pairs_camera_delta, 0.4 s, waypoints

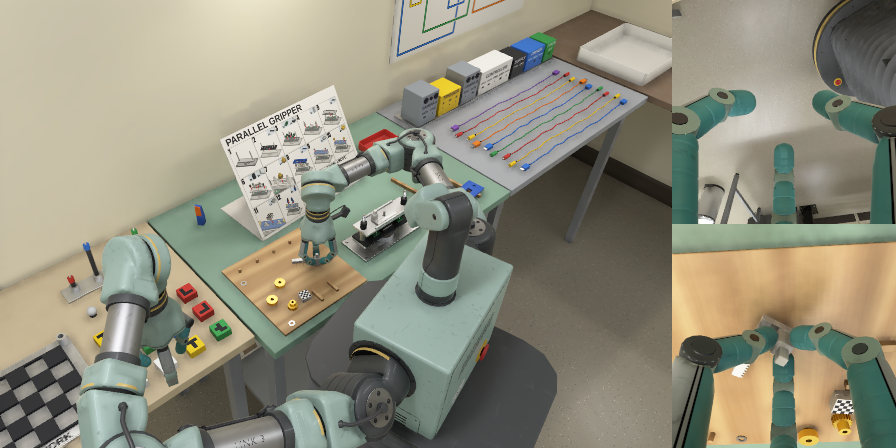R -49 89 1522, -3 74 67, 16 67 -73, 12, tips 0 -14 146, 12 7 146, -12 7 146. L -285 229 971, -3 74 67, 55 -55 63, 50, tips 0 33 147, 29 -16 147, -29 -17 146. Base. Camera 1130, 3 -74 -67

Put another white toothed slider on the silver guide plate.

R: position x=+23 y=-78 z=-30 rotation rx=+0.2 ry=-5.8 rz=-5.4 grip=-12 thumb thumb_x=+0 thumb_y=+9 thumb_z=-4 index index_x=-12 index_y=-6 index_z=-7 middle middle_x=+12 middle_y=-6 middle_z=-7 | L: position x=+0 y=+0 z=+0 grip=+1 thumb thumb_x=+0 thumb_y=+0 thumb_z=+0 index index_x=+0 index_y=+0 index_z=+0 middle middle_x=+0 middle_y=+0 middle_z=+0 | base forward=+0 left=+0 turn_left=+0.0
